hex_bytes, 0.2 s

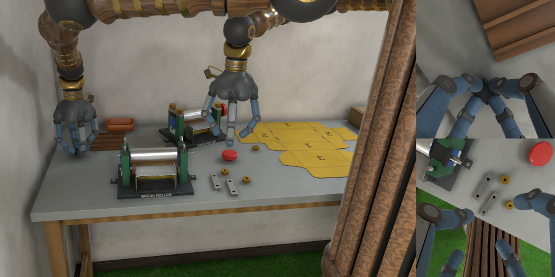R 88 406 950, 0 100 0, 100 0 -6, 54, tips 0 -37 179, 68 0 179, 0 37 179, -67 0 179. L -406 564 1097, 0 100 0, 82 0 57, 22, tips 0 20 179, 19 0 179, 0 -21 179, -19 0 179. Base. Camera 594, 3 41 91, 100 -6 0

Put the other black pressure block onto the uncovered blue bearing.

800800800800800800B8C8008008008008008008008008008008008007308466797FF7FC856F6F800800800800800800800800800800800800800800800
